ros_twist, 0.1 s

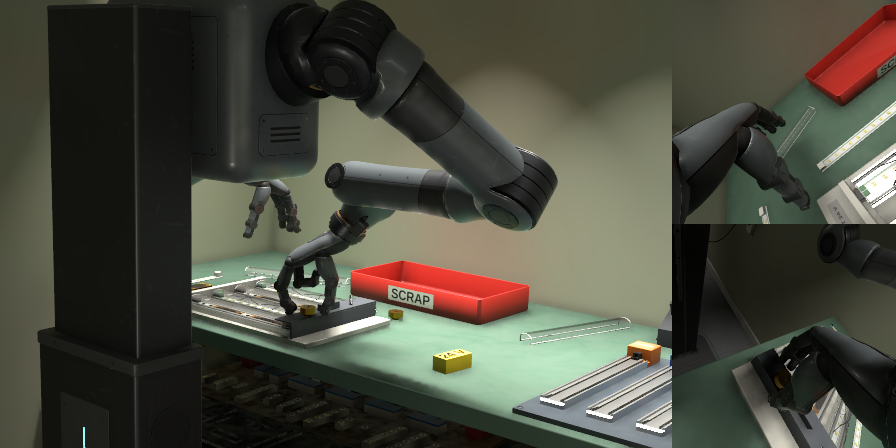R 318 57 918, 0 0 -100, -46 89 0, 42, tips 17 17 123, 26 76 124, 6 76 124, -13 40 66. L 540 362 986, 1 -1 -100, -100 10 -1, 96, tips 17 13 122, 29 -106 123, 6 -107 125, -18 -107 121. Base. Camera -889 -1035 1331, 75 64 -16, 65 -76 2

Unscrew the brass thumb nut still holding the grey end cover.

right_twist: {linear: {x: 0.007, y: 0.006, z: 0.002}, angular: {x: -0.01, y: 0.01, z: -0.92}}
right_gripper: {position: 0.043}
right_thumb: {thumb_x: 0.000, thumb_y: 0.000, thumb_z: 0.000}
right_index: {index_x: 0.000, index_y: 0.000, index_z: 0.000}
right_middle: {middle_x: 0.000, middle_y: 0.000, middle_z: 0.000}
right_ring: {ring_x: 0.000, ring_y: 0.000, ring_z: 0.000}
left_twist: {linear: {x: 0.000, y: 0.000, z: 0.000}, angular: {x: 0.00, y: 0.00, z: 0.00}}
left_gripper: {position: 0.096}
left_thumb: {thumb_x: 0.000, thumb_y: 0.000, thumb_z: 0.000}
left_index: {index_x: 0.000, index_y: 0.000, index_z: 0.000}
left_middle: {middle_x: 0.000, middle_y: 0.000, middle_z: 0.000}
left_ring: {ring_x: 0.000, ring_y: 0.000, ring_z: 0.000}
cmd_vel: {linear: {x: 0.000, y: 0.000}, angular: {z: 0.00}}
